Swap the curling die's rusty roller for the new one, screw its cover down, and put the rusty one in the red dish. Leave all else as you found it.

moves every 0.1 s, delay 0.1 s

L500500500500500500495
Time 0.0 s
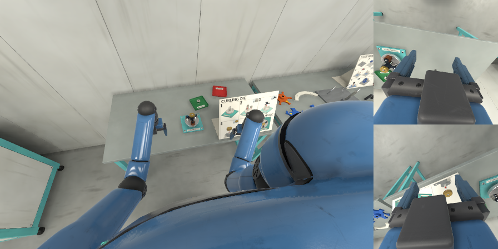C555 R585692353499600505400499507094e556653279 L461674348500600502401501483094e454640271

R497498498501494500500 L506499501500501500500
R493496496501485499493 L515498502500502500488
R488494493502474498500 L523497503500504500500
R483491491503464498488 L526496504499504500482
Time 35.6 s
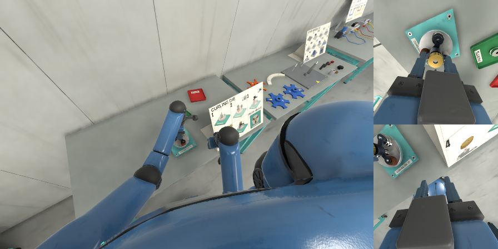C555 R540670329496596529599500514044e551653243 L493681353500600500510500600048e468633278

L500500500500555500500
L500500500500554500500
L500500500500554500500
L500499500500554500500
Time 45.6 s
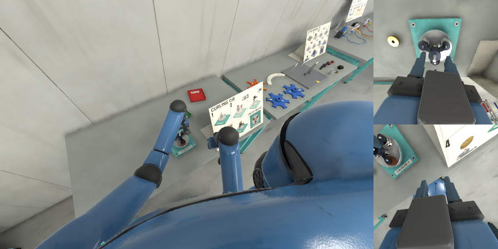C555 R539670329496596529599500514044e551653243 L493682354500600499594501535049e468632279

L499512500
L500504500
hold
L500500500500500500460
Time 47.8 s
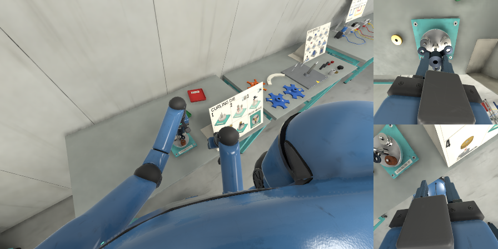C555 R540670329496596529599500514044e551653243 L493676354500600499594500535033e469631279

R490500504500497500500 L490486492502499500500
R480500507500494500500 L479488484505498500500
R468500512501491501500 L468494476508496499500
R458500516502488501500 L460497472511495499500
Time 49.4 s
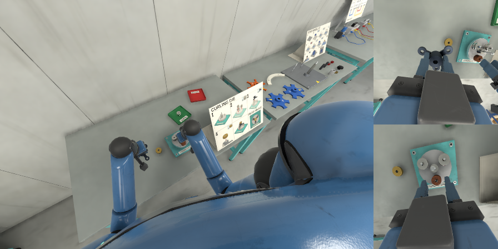C555 R498680346482594530585500553044e547655265 L446668318499595531586485548033e449654232

L500499499
hold
hold
hold
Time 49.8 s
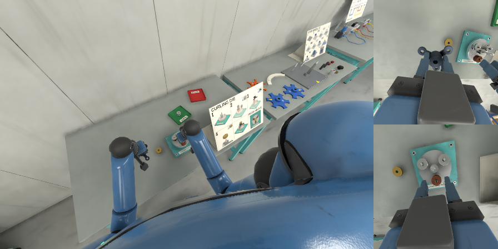C555 R498680346482594530585500553044e548655265 L446668318499595531586485549033e449654232

R500508500
R500516500
R500520500
R500521500
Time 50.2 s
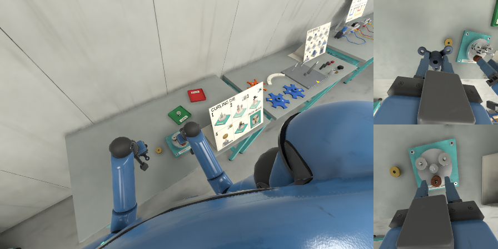C555 R498685346482594530585500553044e548655264 L446668318499595531586485549033e449654232

R500520499
R500516499
R500508500
R500502500
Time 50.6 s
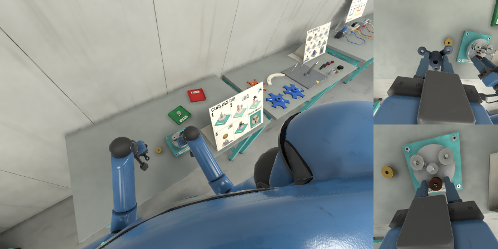C555 R498693346482594530585500552044e549655262 L446668318499595531586485549033e449654232

hold
R500499500500501500460
R500500500500501500460
R500500500500500500460
hold
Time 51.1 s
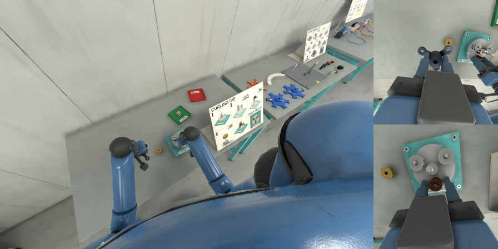C555 R498693346482594530586500552044e549655262 L446668318499595531586485549033e449654232

hold
R500500500500500500468
hold
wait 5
R500488499
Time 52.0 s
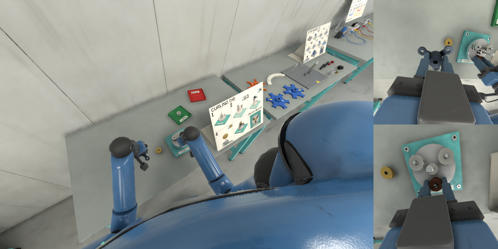C555 R498693346482594530585500552031e549655262 L446668318499595531586485549033e449654232

R500474499
R500464500
R499459501
R493460503500499500500
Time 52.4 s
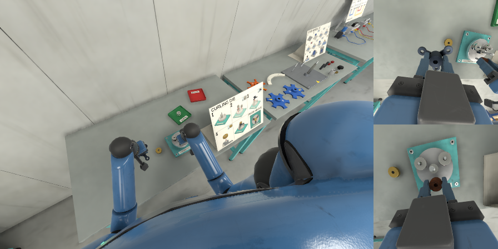C555 R498684346482594530585500552031e548655264 L446668318499595531586485549033e449654232

R483465506500497500500
R467479512500496500500
R455492517500494500500
R450498519500493500500
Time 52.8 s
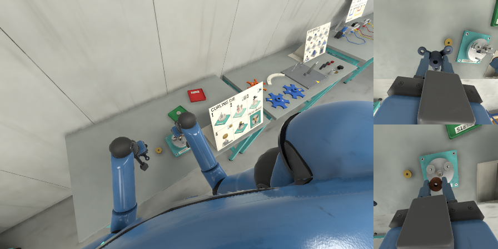C555 R492670348481594530584500554031e540654275 L446668318499595531586485549033e449654232

R449499520500493501500
R449500519500494501500
R450502518500494501500
R451509518501493501500
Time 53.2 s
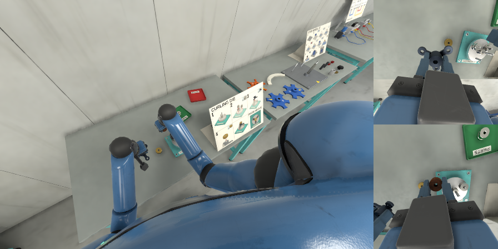C555 R467669357478594526577500563031e528649287 L447668318499595531586485549033e449654232

R455519517501494501500
R466532513501495501500
R477540508
R489537504500498501500
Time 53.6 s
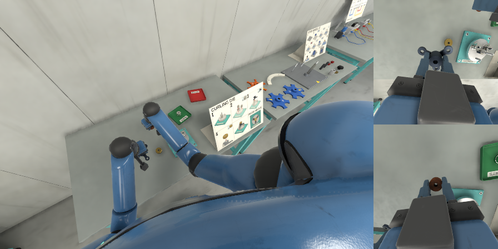C555 R448678364476594525571500570031e517643295 L447668318499595531586485549033e449654232

R498527501
R501514500
hold
R501500500
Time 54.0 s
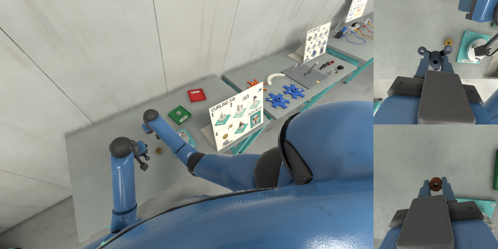C555 R445690365474594524570501571031e516643295 L446668318499595531586485549033e449654232

hold
R500501500
R500510499
R500520499501500499500
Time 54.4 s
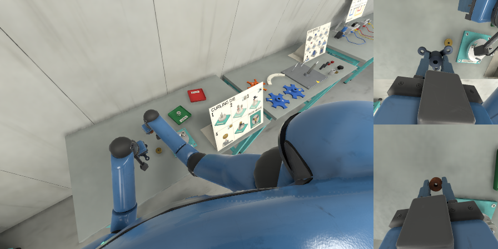C555 R445691365474594524570501571031e517643295 L446668318499595531586485549033e449654232

R501525499
R500524499
R500519499
R500511499500500500517
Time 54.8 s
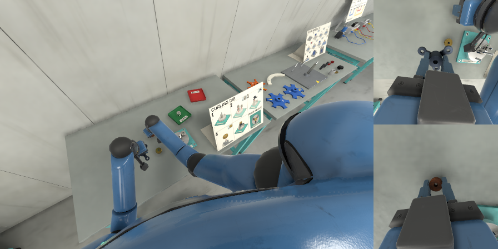C555 R445702365475594525570499571031e517643295 L446668318499595531586485549033e449654232

R501505499
R500501500
hold
hold
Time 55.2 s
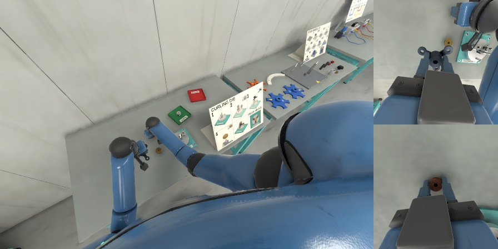C555 R445704365475594525570499571040e516643295 L446668318499595531586485549033e449654232

hold
hold
hold
R501489499
R502477500
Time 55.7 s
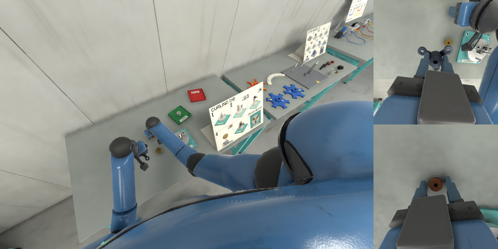C555 R445704365476594525570499571048e516643295 L446668318499595531586485549033e449654232

R505469505500502500500
R511467511500504500500
R520474521500505500500
R529485529499507500500
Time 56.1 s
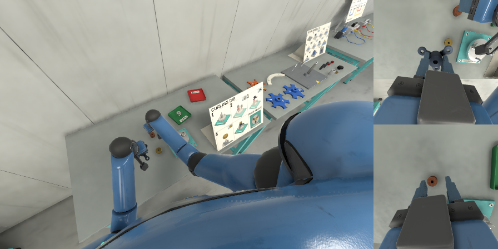C555 R449691369476594526573499568048e517643296 L446668318499595531586485549033e449654232

R534494534499509500500
R535499535500509500503
R536502535500509500500
R536502535500510500500
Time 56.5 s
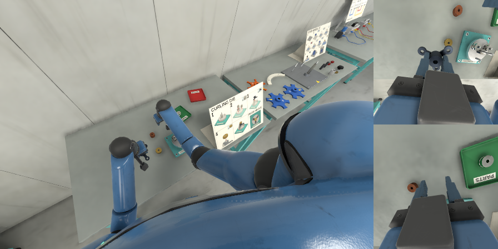C555 R463689384479594528581500559048e521642301 L446668318499595531586485549033e449654232

R536502536500510499500
R536502536501510499500
R536502535501509500500
R534502533501509501500
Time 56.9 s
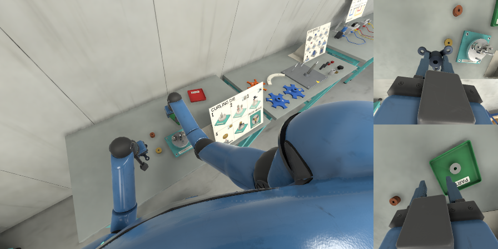C555 R479690400484594531589500546051e524638310 L446668318499595531586485549033e449654232

R526501526501507500500
R518500517500505500500
R509500508
hold
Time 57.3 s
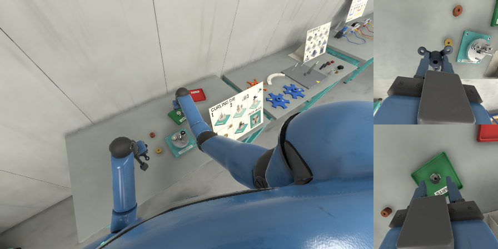C555 R490691410486594532593501537051e527634316 L446668318499595531586485549033e449654232

hold
hold
hold
hold
R498508501501500500497
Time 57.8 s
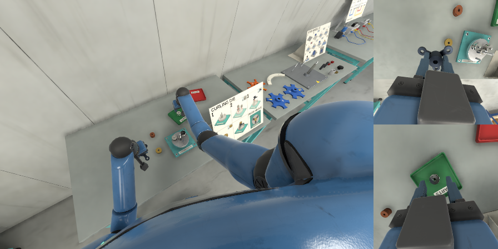C555 R490691410487594532593500537051e527634317 L446668318499595531586485549033e449654232

R495516501501499500500
R495520501
R497520501
R499518500
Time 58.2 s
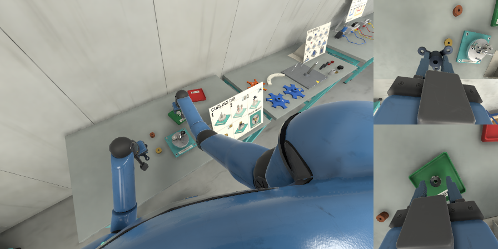C555 R488695411486593533593500538051e526633318 L446668318499595531586485549033e449654232

R500515499
R501508499
R500502500
hold
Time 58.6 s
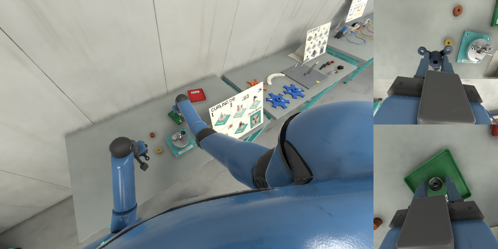C555 R488703411486593533593500538048e526632319 L446668318499595531586485549033e449654232

R500499499500500499460
R500500499500500499460
R500501500500500500460
hold
